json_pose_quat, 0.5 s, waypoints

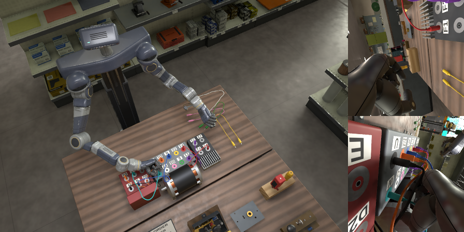R 608 -13 88, 79 35 -51, -41 91 0, 0, tips 18 38 105, 19 54 108, 6 44 65, -10 41 58, -22 40 52. L 520 428 188, 42 72 -55, -86 51 0, 11, tips 17 -28 106, 17 -66 108, 6 -43 74, -10 -40 66, -21 -39 59. Base. Camera 1181 -139 1587, -50 22 -84, 48 88 -5
{"right": {"position": [0.608, -0.013, 0.088], "rotation": [0.485, -0.181, 0.849, 0.105], "gripper": 0.000, "thumb": [0.018, 0.038, 0.105], "index": [0.019, 0.054, 0.108], "middle": [0.006, 0.044, 0.065], "ring": [-0.010, 0.041, 0.058], "little": [-0.022, 0.040, 0.052]}, "left": {"position": [0.520, 0.428, 0.188], "rotation": [0.410, -0.439, 0.765, 0.233], "gripper": 0.011, "thumb": [0.017, -0.028, 0.106], "index": [0.017, -0.066, 0.108], "middle": [0.006, -0.043, 0.074], "ring": [-0.010, -0.040, 0.066], "little": [-0.021, -0.039, 0.059]}, "base": [0.000, 0.000, 0.000]}

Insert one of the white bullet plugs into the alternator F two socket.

{"right": {"position": [0.603, -0.016, 0.106], "rotation": [0.488, -0.181, 0.847, 0.105], "gripper": 0.015, "thumb": [0.017, 0.026, 0.106], "index": [0.017, 0.068, 0.108], "middle": [0.006, 0.043, 0.074], "ring": [-0.010, 0.040, 0.064], "little": [-0.021, 0.039, 0.059]}, "left": {"position": [0.447, 0.456, 0.160], "rotation": [0.252, -0.619, 0.711, 0.217], "gripper": 0.012, "thumb": [0.017, -0.028, 0.107], "middle": [0.006, -0.043, 0.075], "ring": [-0.010, -0.040, 0.067], "little": [-0.021, -0.039, 0.060]}, "base": [0.000, 0.000, 0.001]}
